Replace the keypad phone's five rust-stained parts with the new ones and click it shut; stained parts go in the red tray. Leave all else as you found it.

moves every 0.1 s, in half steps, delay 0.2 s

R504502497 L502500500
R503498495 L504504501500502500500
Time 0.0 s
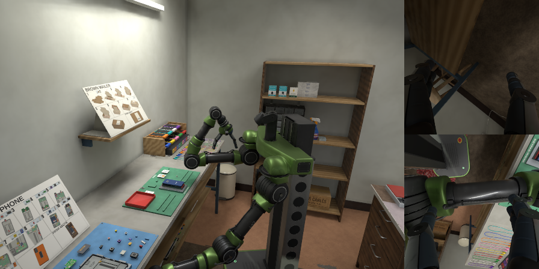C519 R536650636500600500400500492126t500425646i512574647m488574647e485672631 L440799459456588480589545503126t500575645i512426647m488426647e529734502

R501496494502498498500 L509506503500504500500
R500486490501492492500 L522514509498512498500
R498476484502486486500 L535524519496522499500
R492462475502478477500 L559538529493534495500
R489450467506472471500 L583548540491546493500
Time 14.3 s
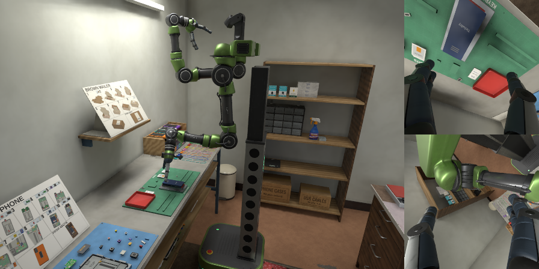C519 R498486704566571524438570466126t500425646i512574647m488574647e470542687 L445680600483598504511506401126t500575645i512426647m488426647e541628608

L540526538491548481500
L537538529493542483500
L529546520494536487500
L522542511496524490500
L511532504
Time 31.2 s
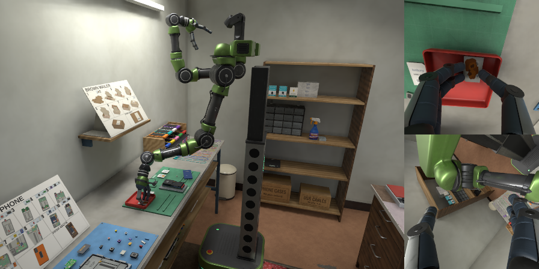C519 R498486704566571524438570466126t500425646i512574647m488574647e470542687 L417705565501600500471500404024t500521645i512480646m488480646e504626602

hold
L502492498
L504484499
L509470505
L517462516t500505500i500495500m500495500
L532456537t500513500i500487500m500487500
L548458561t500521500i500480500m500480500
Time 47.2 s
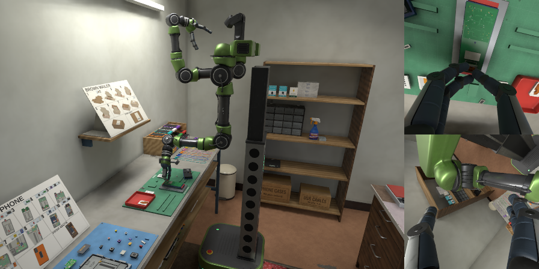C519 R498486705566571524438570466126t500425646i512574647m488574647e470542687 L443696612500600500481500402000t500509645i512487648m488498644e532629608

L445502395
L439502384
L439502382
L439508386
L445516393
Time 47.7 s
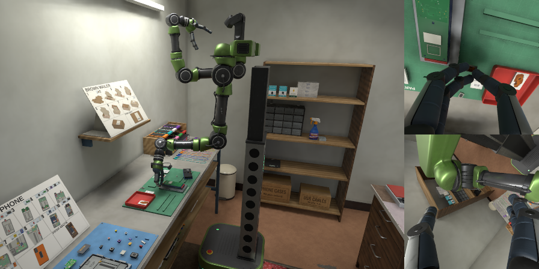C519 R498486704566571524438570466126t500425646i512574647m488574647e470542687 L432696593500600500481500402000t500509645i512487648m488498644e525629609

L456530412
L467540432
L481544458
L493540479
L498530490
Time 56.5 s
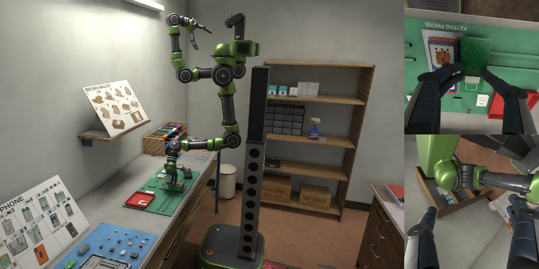C519 R498486704566571524438570466126t500425646i512574647m488574647e470542687 L453697592500600501471501404032t500526645i512477647m488477647e546628609

L500540460
L501538478
L502530489
L501520496
Lt500490497i500507497m500507497
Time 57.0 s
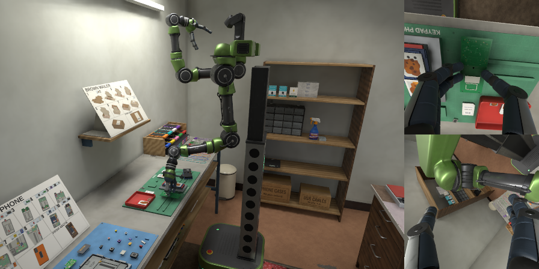C519 R498486704566571524438570466126t500425646i512574647m488574647e470542687 L453704583501600501471501404032t500526645i512477647m488477647e543628611

Lt500497499i500501499m500501499
Lt500501500i500496500m500496500
Lt500502500i500496500m500496500
Li500496500m500496500
Li500498500m500498500
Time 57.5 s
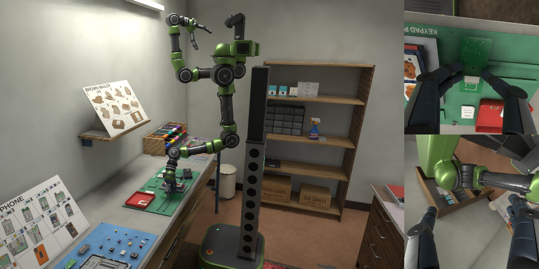C519 R498486704566571524438570466126t500425646i512574647m488574647e470542687 L453706583500600501471501404033t500526645i512476647m488476647e542628611

hold
hold
L501500496
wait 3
L502494498
L504486497t500497500i500503500m500503500
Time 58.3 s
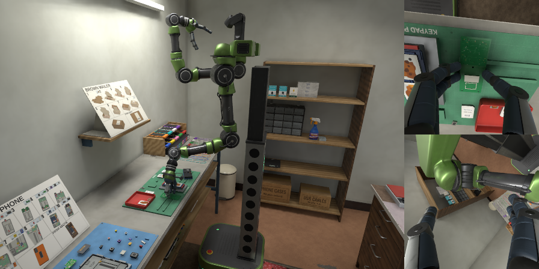C519 R498486704566571524438570466126t500425646i512574647m488574647e470542687 L453705583500600500471501404038t500528645i512473647m488473647e542628611

L505474505m500503499
L508464515m500503500
L516458536t500496499i500503499m500503499
L525460559t500501500i500501500m500499500
L535470580t500501500m500500501
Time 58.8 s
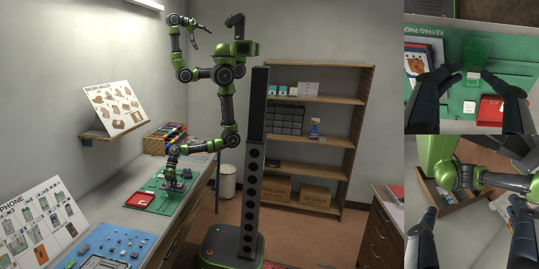C519 R498486704566571524438570466126t500425646i512574647m488574647e470542687 L453702584500600500471500404033t500525645i512475647m488475646e544628611

L539482593500500500500t500501501
L539494591
L533500582
L526506561
L518508538m500500499
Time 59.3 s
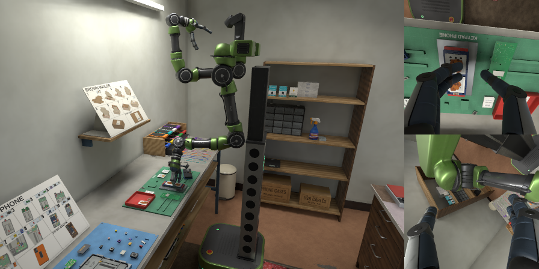C519 R498486705566571524438570466126t500425646i512574647m488574647e470543687 L459696599500600500471500404032t500525645i512476646m488476647e551626607

L511508519
hold
hold
hold
hold
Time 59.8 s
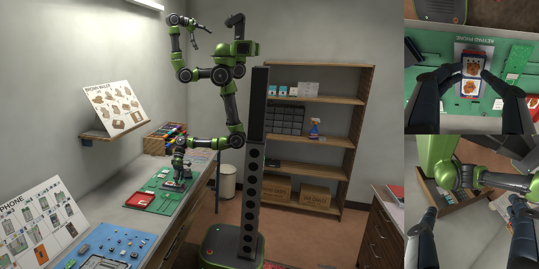C519 R498486704566571524438570466126t500425646i512574647m488574647e470543687 L462696608500600500471500404031t500525646i512476646m488476646e552626603

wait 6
L499506496
L499510496
L499514496
L499518496
L499520496
L501520496
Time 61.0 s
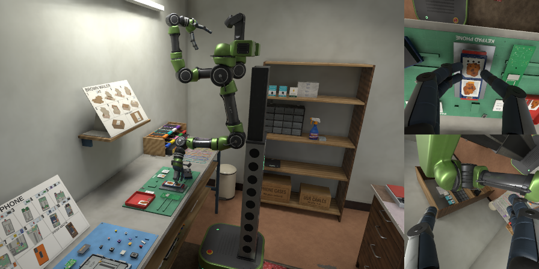C519 R498486704566571524438570466126t500425646i512574647m488574647e470542687 L462698608500600500471500404031t500525646i512476646m488476646e552626603

L501516496
L502512498
hold
hold
hold
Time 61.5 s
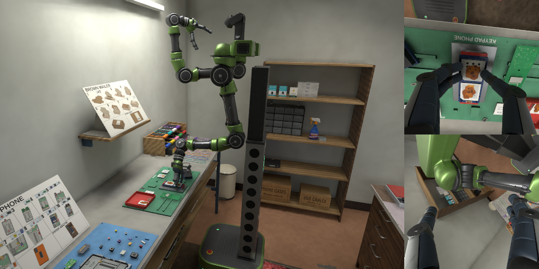C519 R498486704566571524438570466126t500425646i512574647m488574647e470542687 L462701608500600500471500404031t500525646i512476646m488476646e551626603

Lt500496500i500504500m500503500
Lt500495500i500505500m500504500
Lt500495500i500505500
Lt500495500i500502500m500504500
Lt500497499m500501500
Lt500493498i500505499m500504499
Lt500490496i500508498m500507498
Lt500489496i500508497
hold
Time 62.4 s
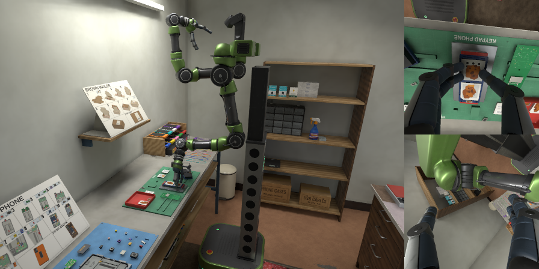C519 R498486704566571524438570466126t500425646i512574647m488574647e470543687 L462701608500600500471500404026t500522646i512479647m488479647e551626603

L501502496
L501500496
L502496498
L502492498
L502490498
L502488498
hold
L501494496
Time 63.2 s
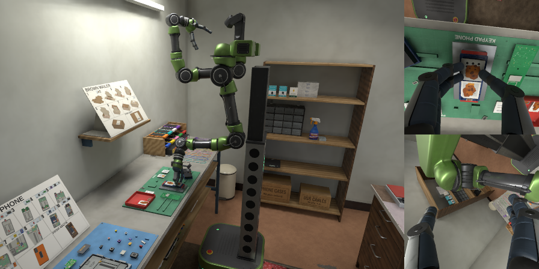C519 R498486704566571524438570466126t500425646i512574647m488574647e470542687 L462699608500600500471500404026t500522645i512478647m488478647e551626603

hold
hold
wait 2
L495498493
L483496484
L459492472
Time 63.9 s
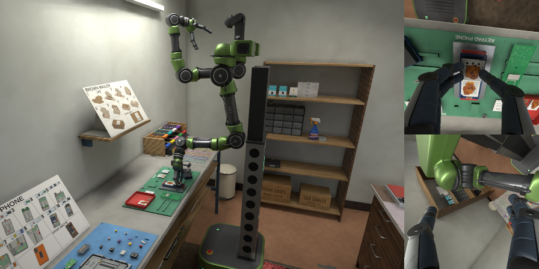C519 R498486704566571524438570466126t500425646i512574647m488574647e470542687 L462698608500600500471500404026t500522645i512478647m488478647e552626603

L437490459
L415490447
L399494437
L390496430
L385498427
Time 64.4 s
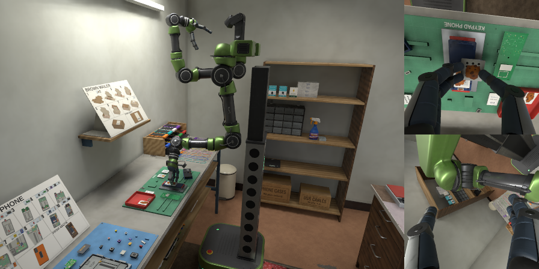C519 R498486704566571524438570466126t500425646i512574647m488574647e470542687 L455696604500600500471501404026t500522645i512478647m488478647e545628607

L385500427
L385500427
L385500427500498500500
L385502427
L390508430
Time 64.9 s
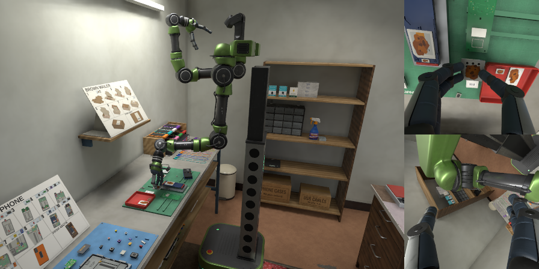C519 R498486704566571524438570466126t500425646i512574647m488574647e470542687 L430696589501600501471501404026t500522645i512478647m488478647e523629608

L401518437
L421532450
L443542460
L468544477
L484540486
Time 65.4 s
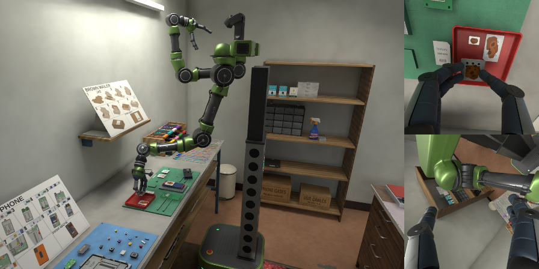C519 R498486704566571524438570466126t500425646i512574647m488574647e470542687 L408698576501600501472501404026t500522645i512478647m488478647e499625604

L495530495
L501522496
Lt500493497i500506498m500505498
Lt500499499i500501499m500501499
L502502498t500503500i500498500m500498500
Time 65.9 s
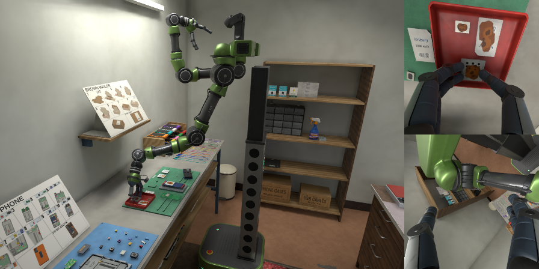C519 R498486704566571524438570466126t500425646i512574647m488574647e470542687 L404705573501600501472501404026t500522645i512478647m488478647e491622602

L502500498t500504501
hold
Lt500502500
hold
L504500497
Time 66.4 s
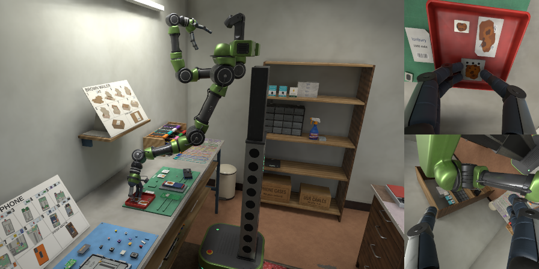C519 R498486704566571524438570466126t500425646i512574647m488574647e470542687 L404706573501600500472501404030t500524646i512477647m488477647e491622602

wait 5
L504500499
hold
hold
hold
L504496497
L504490499
L507482509
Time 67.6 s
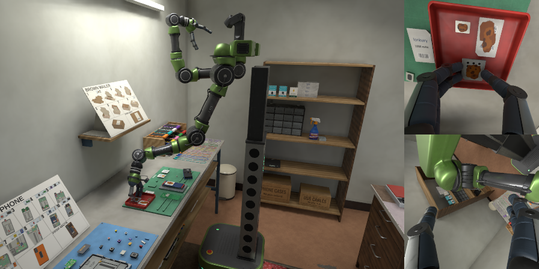C519 R498486704566571524438570466126t500425646i512574647m488574647e470542687 L404706573501600500472501404032t500525645i512476647m488476647e492622602

L512476524
L523476553
L533480582
L541488607
L546494624
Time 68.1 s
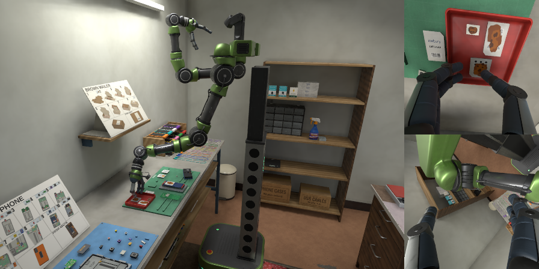C519 R498486704566571524438570466126t500425646i512574647m488574647e470542687 L406702579501600500472501404032t500526645i512476647m488476647e495623604

L551500632
L552502636
L552502638
L552502638
L552502638
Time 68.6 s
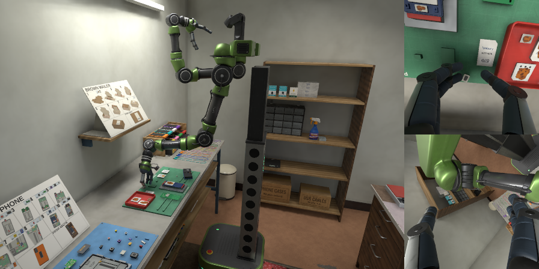C519 R498486705566571524438570466126t500425646i512574647m488574647e470543687 L414700602500600500472500404032t500526645i512476647m488476647e505627610

L552502638502502500500
L552500640
L552500640
L552500638
L551502634
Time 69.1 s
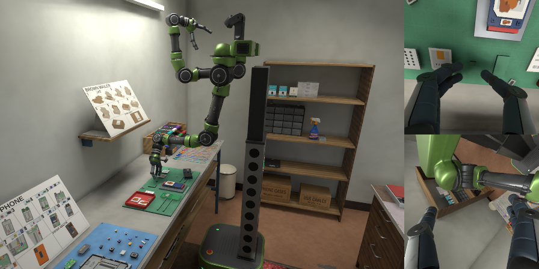C519 R498486704566571524438570466126t500425646i512574647m488574647e470542686 L425700633500600500471500404032t500526645i512476647m488476647e510627615

L548502622502500500500
L541504605
L530504574
L520506548
L512506522
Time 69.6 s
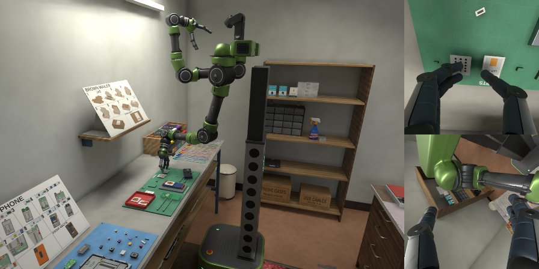C519 R498486705566571524438570466126t500425646i512574647m488574647e470542686 L434701658500600500471500404032t500526645i512476647m488476647e509627622

hold
hold
hold
hold
hold
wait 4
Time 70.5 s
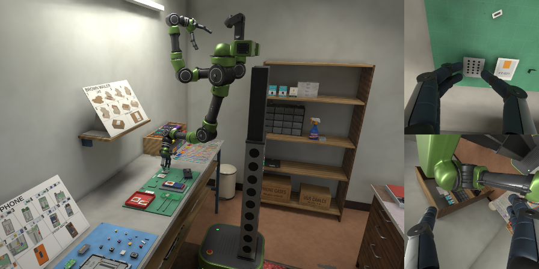C519 R498486704566571524438570466126t500425646i512574647m488574647e470542686 L435701663500600501471501404032t500526645i512476647m488476647e508626625

hold
L501504496
L499508496500500502500
L499512496
L499516496
L501518496
L501518496
L502514498
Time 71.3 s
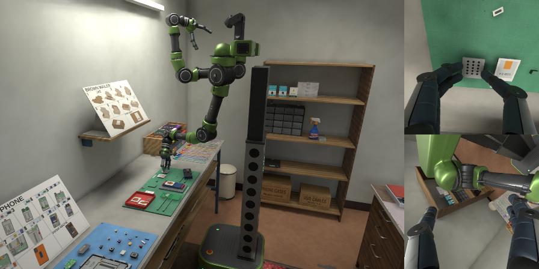C519 R498486704566571524438570466126t500425646i512574647m488574647e470542686 L435703663500600501471500404032t500526645i512476647m488476647e508626625

L502510498
L502506498
hold
hold
Lt500496500i500504500m500505500
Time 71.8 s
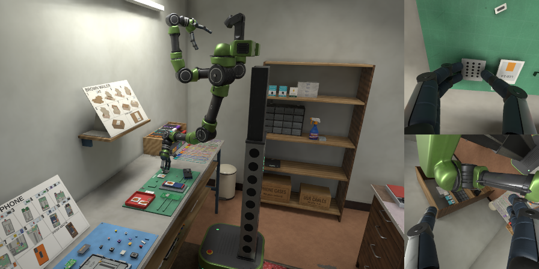C519 R498486704566571524438570466126t500425646i512574647m488574647e470542686 L435706663499600501471500404032t500525645i512476647m488476647e507626625

Li500505500
Lt500495500i500505500m500505500
Lt500498500i500505500m500506500
Li500502499m500502499
Lt500494498i500504498m500505498
Lt500490496i500507497m500507497
Lt500489496m500508497
Li500508498
L503500495
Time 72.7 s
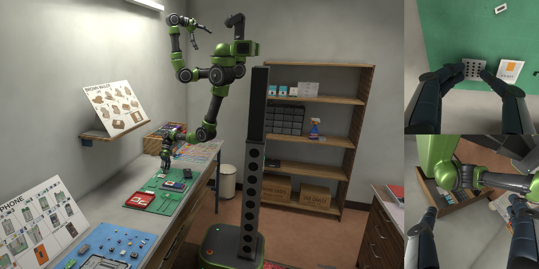C519 R498486705566571524438570466126t500425646i512574647m488574647e470542686 L435705663499600501471500404026t500523646i512480647m488480647e507626625

L503496495t500490497
L504490497
L502486498
L502484498
L502486498
L502490498
L502494498
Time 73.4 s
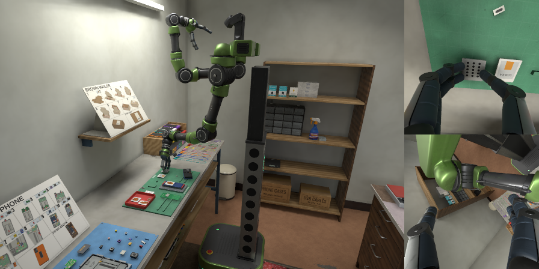C519 R498486704566571524438570466126t500425646i512574647m488574647e470542686 L435704663499600501471500404026t500523645i512480647m488480647e508626625

hold
hold
hold
L506496487
L512490476498500500500
L523482454
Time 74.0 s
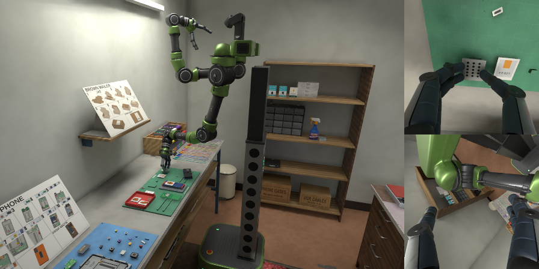C519 R498486704566571524438570466126t500425646i512574647m488574647e470542686 L435702663499600501471500404026t500523645i512480647m488480647e508626625

L534478432498500502500
L546480410
L554484394499500504500
L557490384
L558496379497500505500
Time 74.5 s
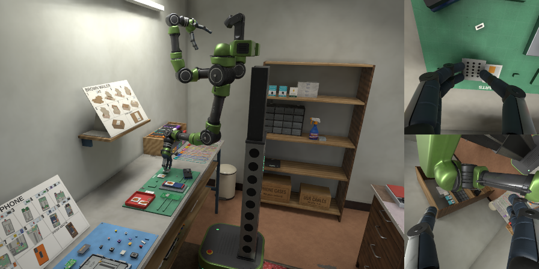C519 R498486705566571524438570466126t500425646i512574647m488574647e470542686 L439699654499600500471499404026t500523645i512480647m488480647e516628618

L560500379
L560500379497500505500
L560500381
L559502383499500504500
L554504394
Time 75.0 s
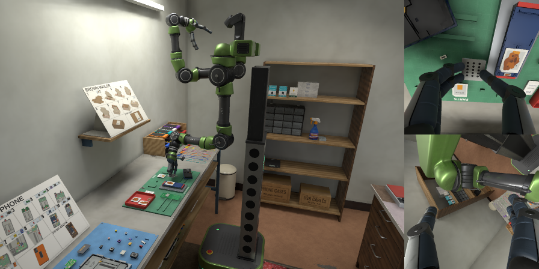C519 R498486704566571524438570466126t500425646i512574647m488574647e470542687 L451697631496600499471498404026t500523645i512480647m488480647e535629605

L546504408498500502500
L534506432496500503500
L521508456
L510506476
L506506487
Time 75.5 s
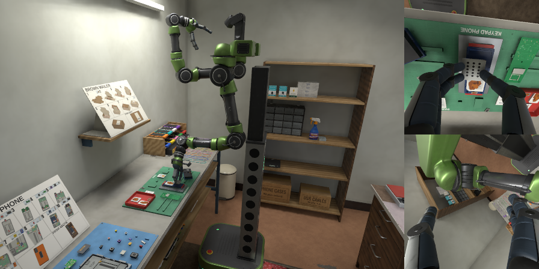C519 R498486704566571524438570466126t500425646i512574647m488574647e470542687 L461698611494600498471496404026t500523645i512480647m488480647e552626601

hold
hold
hold
hold
hold
hold
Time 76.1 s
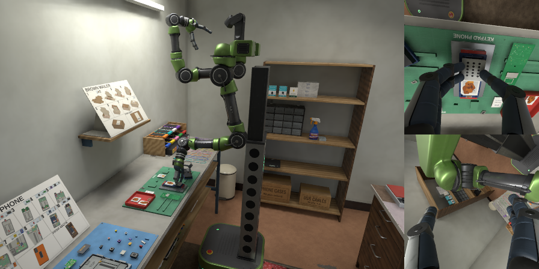C519 R498486704566571524438570466126t500425646i512574647m488574647e470543687 L462698608494600497471495404026t500523645i512480647m488480647e554625601

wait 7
L499504496
L497506496
hold
hold
L502504498
L502506498
L502508498
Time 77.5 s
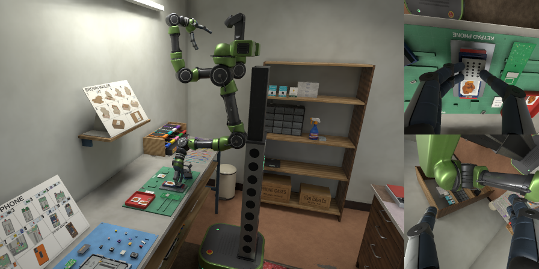C519 R498486704566571524438570466126t500425646i512574647m488574647e470542687 L461699608494600497471495404026t500523645i512480647m488480647e553626601

L502510498
hold
L504506497
L506504499
L508504501
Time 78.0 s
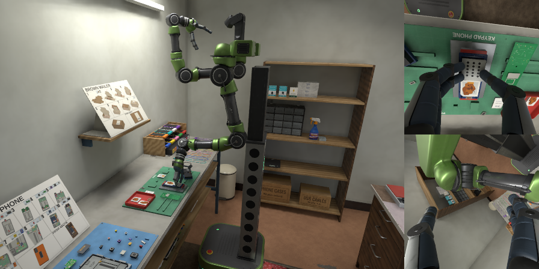C519 R498486704566571524438570466126t500425646i512574647m488574647e470542687 L461700608494600497471495404026t500523645i512480647m488480647e553626601

L508504499503500495500
L504504497505500491500
L499506496506500489500
L499506496506500489500
L499506496
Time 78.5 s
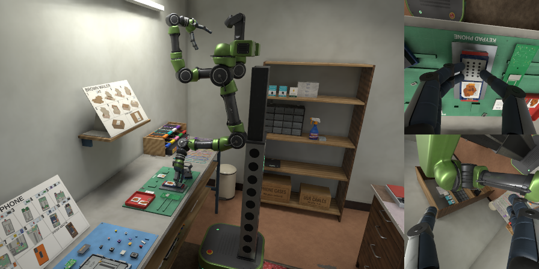C519 R498486704566571524438570466126t500425646i512574647m488574647e470543687 L462700608496600498471497404026t500523645i512480647m488480647e553626602

L499506496
L499504496
hold
hold
hold
